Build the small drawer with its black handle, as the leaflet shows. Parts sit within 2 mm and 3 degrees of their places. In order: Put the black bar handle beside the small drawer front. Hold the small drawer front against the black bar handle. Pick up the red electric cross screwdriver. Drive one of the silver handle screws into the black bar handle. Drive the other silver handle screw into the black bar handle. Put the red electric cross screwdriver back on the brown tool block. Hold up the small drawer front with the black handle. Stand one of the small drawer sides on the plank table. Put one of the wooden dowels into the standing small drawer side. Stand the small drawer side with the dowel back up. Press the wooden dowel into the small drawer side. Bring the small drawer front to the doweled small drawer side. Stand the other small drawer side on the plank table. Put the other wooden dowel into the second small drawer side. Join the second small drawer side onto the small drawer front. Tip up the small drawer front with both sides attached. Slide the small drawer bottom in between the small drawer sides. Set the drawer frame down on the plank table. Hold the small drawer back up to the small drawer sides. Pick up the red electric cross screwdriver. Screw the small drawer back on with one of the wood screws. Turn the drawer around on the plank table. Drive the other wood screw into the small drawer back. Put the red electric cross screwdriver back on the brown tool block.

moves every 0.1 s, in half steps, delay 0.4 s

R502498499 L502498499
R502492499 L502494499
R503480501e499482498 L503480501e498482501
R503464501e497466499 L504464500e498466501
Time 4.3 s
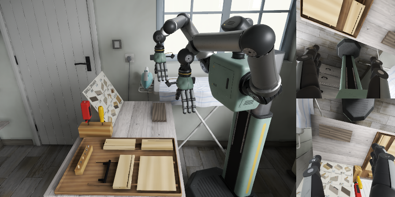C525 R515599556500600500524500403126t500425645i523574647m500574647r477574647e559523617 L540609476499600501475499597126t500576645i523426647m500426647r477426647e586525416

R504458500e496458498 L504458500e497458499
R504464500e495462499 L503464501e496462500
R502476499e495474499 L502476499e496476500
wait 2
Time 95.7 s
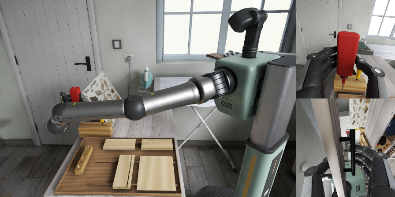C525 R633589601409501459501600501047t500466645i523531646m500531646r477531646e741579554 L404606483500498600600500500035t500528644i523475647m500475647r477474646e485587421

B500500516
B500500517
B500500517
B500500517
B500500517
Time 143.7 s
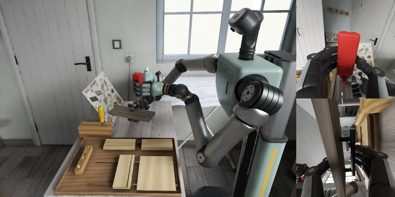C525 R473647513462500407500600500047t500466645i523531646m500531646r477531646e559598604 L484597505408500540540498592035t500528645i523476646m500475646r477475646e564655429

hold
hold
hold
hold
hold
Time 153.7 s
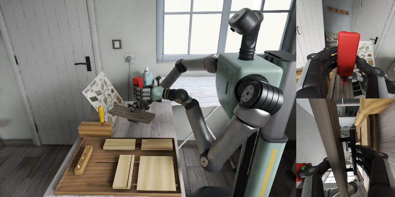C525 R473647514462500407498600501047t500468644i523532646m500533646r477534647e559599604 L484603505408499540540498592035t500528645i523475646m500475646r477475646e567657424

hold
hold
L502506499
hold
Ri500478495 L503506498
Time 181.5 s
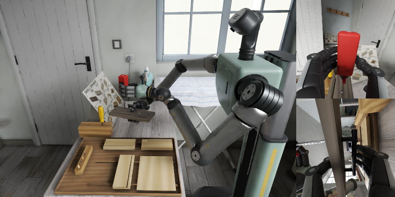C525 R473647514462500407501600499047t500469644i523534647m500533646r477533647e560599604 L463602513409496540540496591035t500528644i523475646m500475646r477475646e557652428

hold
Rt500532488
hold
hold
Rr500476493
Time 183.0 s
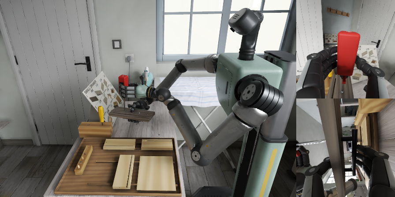C525 R473647513462500407502600499047t500469644i523534647m500533646r477533647e559599604 L463602513409496540540496591035t500528644i523475646m500475646r477475646e558652428

hold
hold
hold
hold
hold
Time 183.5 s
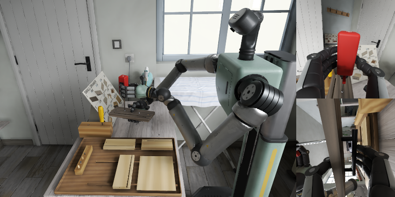C525 R473647513462500407502600499047t500469644i523534647m500533646r477533647e560599604 L463602513409496540540496591035t500528644i523475646m500475646r477475646e558652428

hold
hold
hold
L503508498
hold
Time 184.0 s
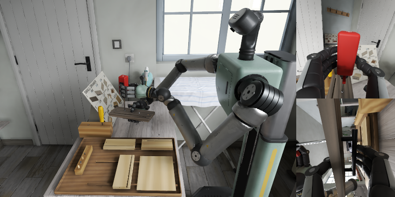C525 R473647513462500407501600499047t500469644i523534647m500533646r477533647e560599604 L463603513409496540540496591035t500528644i523475646m500475646r477475646e558652428

hold
L501508497
hold
hold
hold
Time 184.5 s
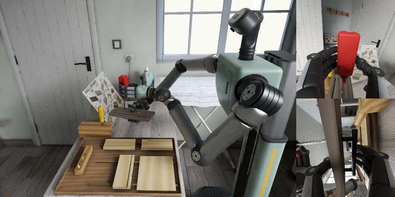C525 R473647514462500407501600499047t500469644i523534647m500533646r477533647e560599604 L463603513409496540540496591035t500528644i523475646m500475646r477475646e558652428

hold
hold
hold
hold
hold
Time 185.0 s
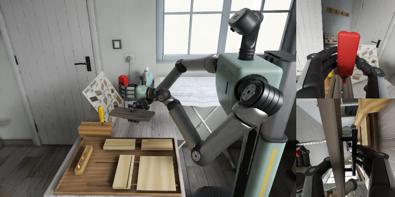C525 R473647514462500407502600499047t500469644i523534647m500533646r477533647e560599604 L463603513409496540540496591035t500528644i523475646m500475646r477475646e558652428

L503508498
hold
hold
hold
hold
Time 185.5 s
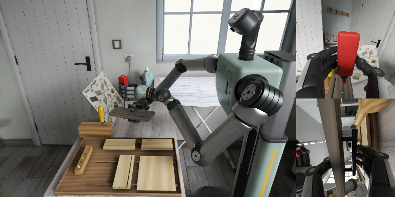C525 R473647513462500407501600499047t500469644i523534647m500533646r477533647e559599604 L463603513409496540540496591035t500528644i523475646m500475646r477475646e558652428

hold
hold
hold
hold
hold
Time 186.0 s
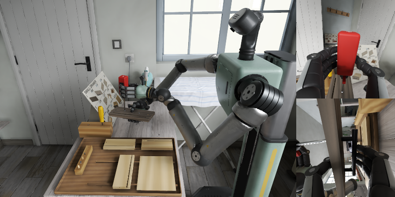C525 R473647513462500407501600499047t500469644i523534647m500533646r477533647e560599604 L463603513409496540540496591035t500528644i523475646m500475646r477475646e558652428

hold
hold
hold
hold
L503508498
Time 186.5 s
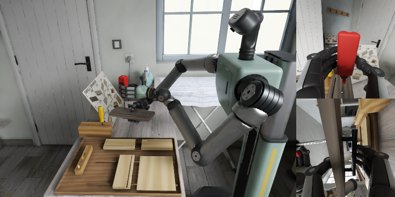C525 R473647513462500407501600499047t500469644i523534647m500533646r477533647e560599604 L463603513409496540540496591035t500528644i523475646m500475646r477475646e558652428

hold
hold
hold
hold
hold
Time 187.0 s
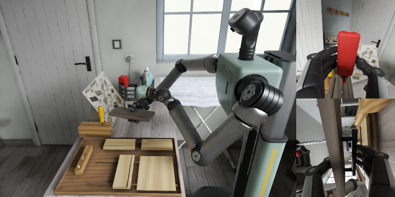C525 R473647514462500407501600499047t500469644i523534647m500533646r477533647e560599604 L463603513409496540540496591035t500528644i523475646m500475646r477475646e558652428

Rt500532489
hold
L502508496499500498500
hold
hold
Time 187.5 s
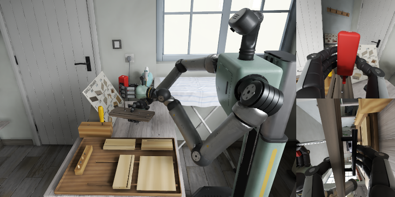C525 R473647514462500407501600499047t500469644i523534647m500533646r477533647e560599604 L463603513409496540540496591035t500528644i523475646m500475646r477475646e558652428

Rr500476493
hold
hold
hold
hold
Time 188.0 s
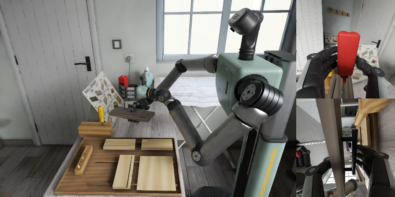C525 R473647513462500408501600499047t500469644i523534646m500533646r477533647e560599604 L463603513408496540540496592035t500528645i523475646m500475646r477475646e558652428

hold
L502508499
Le495498491
hold
hold
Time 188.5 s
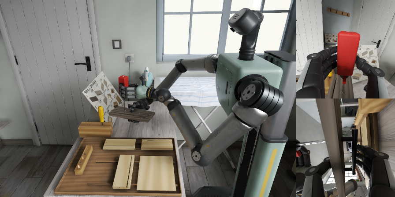C525 R473647513462500408501600499047t500469644i523534646m500533646r477533647e560599604 L463603513408496540540496592035t500528645i523475646m500475646r477475646e558652428

hold
L503494498
L505480497
L504470495
Rt500533488 L504466495t500464484m500520494r500520493
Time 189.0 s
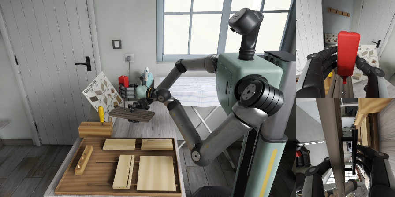C525 R473647513462500408502600499047t500469644i523534646m500533646r477533647e560599604 L463603513408496540540496592035t500528645i523475646m500475646r477475646e557652428

Ri500477493 L503472498
hold
Rr500477494
Ri500477494
hold
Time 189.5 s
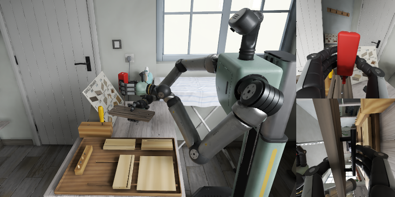C525 R473646513462500407500600500047t500467645i523532646m500532646r477532646e559598604 L463598513408497540540496591035t500528645i523475646m500475646r477475646e555650430

hold
hold
hold
hold
hold
hold
hold
hold
hold
Rt500534487
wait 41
L503482498
L503466493e483488506
L503458482e479488496
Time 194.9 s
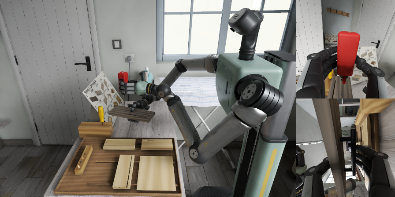C525 R473647514462500407500600500047t500467645i523532646m500532646r477532646e559598604 L463597513408497540540496591035t500528645i523475646m500475646r477475646e555650430

R504496500 L503460463500502500500
R513496518 L503472440
R524496537 L502488417500504500500
R535492554498500497500 L501502404e522520417
R542488561497500490500 L501508397500504500500e528518406
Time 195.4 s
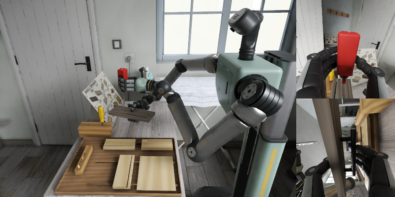C525 R473647514462500407500600500047t500467645i523532646m500532646r477532646e560598604 L463590509409497541541496591035t500528645i523475646m500475646r477475646e552648429

R538484552494500483500 L500508395500506500500e532514406
R531478535491498477500 L500510395500506500500e530506407
R525472522488498472500 L499512393500506500500e528496404
R523470514486500469500 L499510393e526486400
R522470513488500468500 L499508393500504500500t500465484r500521492e526478400
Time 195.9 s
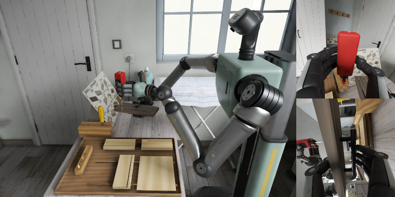C525 R482645528462500408508600497047t500467645i523532646m500532646r477532646e570595611 L463590484410497544544497590035t500528645i523475646m500475646r477475646e559653407

R523470514488498468500 L500510395500506500500
R523470514487498466500 L499510393500506500500
R522470513487498466500 L499510393500504500500
R522470513488500468500 L499510393499504498500
R524470513488500468500m500477494 L500510395499504498500
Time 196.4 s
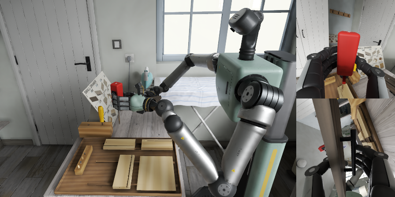C525 R487638533463500407536592486047t500467645i523532646m500532646r477532646e579590616 L462594455413498548549497587035t500528644i523475646m500475646r477475646e568649380

R523470514488498468500 L500508395500504500500
R522470513487498466500 L499510393500504500500
R522470513487500466500 L498510396500504500500
R523470514488500468500 L498510396498504501500
R523470514488500468500r500478494 L499508398498504501500
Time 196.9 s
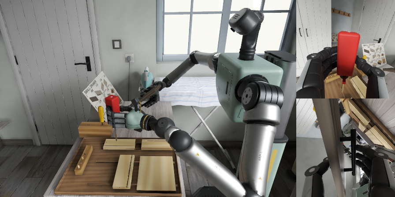C525 R493631537464501407564573476047t500467645i523532646m500532646r477532646e588587619 L462597426415499553553497585035t500528644i523475646m500475646r477475646e580640360

R523472514488498468500t500535487 L500510395500504500500
R523472514488498468500 L500510395500504500500e517468471
R523470514487500466500 L498510396500506500500e512464469
R523470514487500466500 L500510395
R523470514488498468500 L500510395497504499500
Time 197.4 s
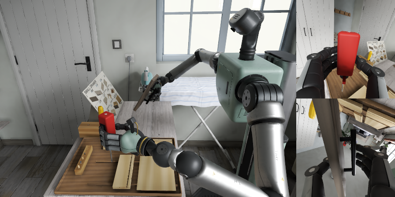C525 R499624541464501407583545469047t500467645i523532646m500532646r477532646e597583620 L461601397417499556556498583035t500528644i523475646m500475646r477475646e590633350

R521470515488498468500 L499510398497504499500
R521472515488500468500 L499508398500504500500
R523472514488500468500 L501510397500504500500
R523470514488500468500 L501510397498504501500
R524470516487500466500 L499510398499504498500
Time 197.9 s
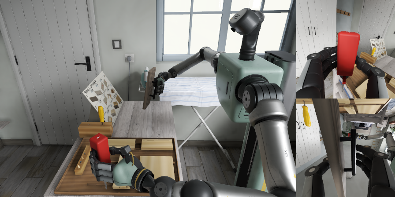C525 R504616545465501406593512465047t500467645i523532646m500532646r477532646e606581621 L461604369420499560560498580035t500528644i523475646m500475646r477475646e591623343

R523472514488498468500 L500508402499504498500
R519478512490498476500 L502504422498504501500
R513484511493500481500 L502502441
R512486509495500484500 L501502451499502498500
R512484509493500485500e515506498 L500502453
